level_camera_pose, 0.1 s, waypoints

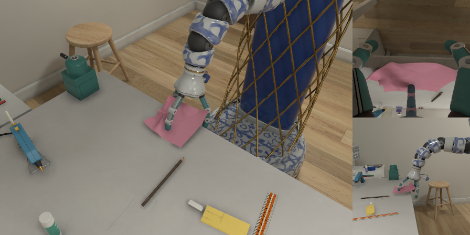R 22 628 649, -19 95 -25, 41 -15 -90, 129, tips 0 -72 147, 62 36 147, -63 36 146. Camera 618, 0 69 72, 100 -1 0
R506657412481595475541485410129t500500500i500500500m500500500

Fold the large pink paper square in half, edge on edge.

R505657412481595476541485410096t500510501i487493502m515492502
